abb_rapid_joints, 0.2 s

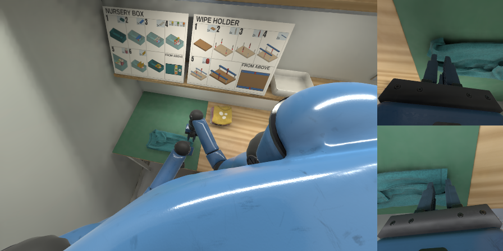R joints 2 -1 101 11 -108 -144, 403 -186 50, -13 19 -97, -58 -81 -8, 25. L joints -55 1 100 -4 -84 12, 338 -126 63, 23 -20 -95, 68 73 1, 16. Torso joints 767. Base. Camera 90 -27 856, 45 -20 -87, -41 -91 0
T_ROB_R: MoveAbsJ [2.0,-0.7,100.8,11.2,-107.9,-144.0], vmax, fine, tool0;
T_ROB_R: g_MoveTo 24.8;
T_ROB_L: MoveAbsJ [-55.2,1.1,100.3,-4.4,-84.5,11.8], vmax, fine, tool0;
T_ROB_L: g_MoveTo 16.1;
Set_torso [767.1];
Set_base [0.0,0.0,0.0];

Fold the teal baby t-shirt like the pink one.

T_ROB_R: MoveAbsJ [2.3,0.0,99.9,10.9,-109.4,-144.1], vmax, fine, tool0;
T_ROB_R: g_MoveTo 36.0;
T_ROB_L: MoveAbsJ [-55.6,2.2,98.9,-3.8,-84.7,7.6], vmax, fine, tool0;
T_ROB_L: g_MoveTo 46.1;
